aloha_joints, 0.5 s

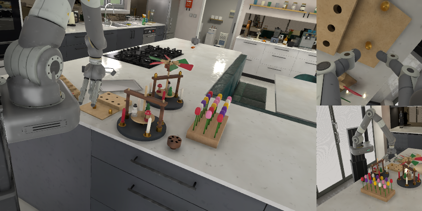R joints -41 30 8 121 -18 37 173, 353 326 73, -2 -4 -100, -60 -80 4, 32, tips 0 -30 176, 30 124 158, 0 25 178, -30 123 158. Torso joints 880. Base. Camera -23 -698 569, 56 71 -43, 82 -56 14
[-0.723, 0.517, 0.136, 2.120, -0.306, 0.644, 3.011, 0.21, 0.000, -0.030, 0.176, 0.030, 0.124, 0.158, 0.000, 0.025, 0.178, -0.030, 0.123, 0.158, 0.880, 0.000, 0.000, 0.000]

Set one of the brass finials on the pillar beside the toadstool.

[-0.824, 0.598, 0.016, 2.118, -0.159, 0.534, 2.934, 0.21, 0.000, -0.029, 0.176, 0.030, 0.125, 0.157, 0.000, 0.027, 0.178, -0.030, 0.126, 0.157, 0.879, 0.000, 0.000, 0.000]
